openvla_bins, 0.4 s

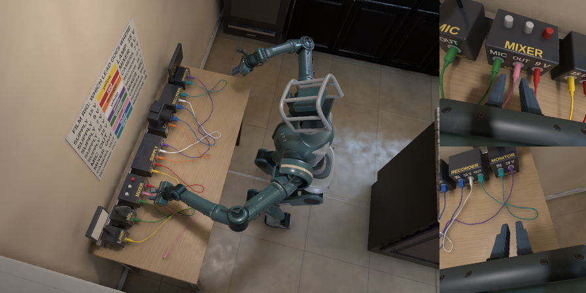R 78 -407 1835, -60 22 77, 26 -86 44, 12. L -331 237 1644, -71 16 69, 23 -87 44, 25. Base. Camera 2429, 2 -45 -89

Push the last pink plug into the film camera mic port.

128 128 128 128 128 128 28 154 159 100 129 104 84 150 128 128 128
